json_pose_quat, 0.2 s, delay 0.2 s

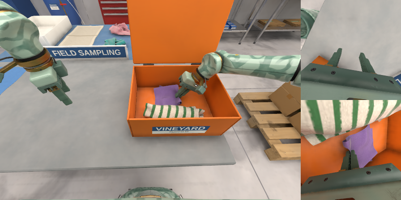R 535 -136 33, 1 47 -88, 2 88 47, 3. L 426 286 163, 1 0 -100, 87 49 0, 55. Base. Head 0 52. Camera 161 0 468, 62 0 -78, 0 -100 0
{"right": {"position": [0.535, -0.136, 0.033], "rotation": [0.005, 0.009, 0.971, 0.241], "gripper": 0.003}, "left": {"position": [0.426, 0.286, 0.163], "rotation": [0.004, 0.506, 0.863, 0.000], "gripper": 0.055}, "base": [0.000, 0.000, 0.000], "head": [0.000, 0.900]}

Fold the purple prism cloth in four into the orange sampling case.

{"right": {"position": [0.535, -0.137, 0.033], "gripper": 0.019}}
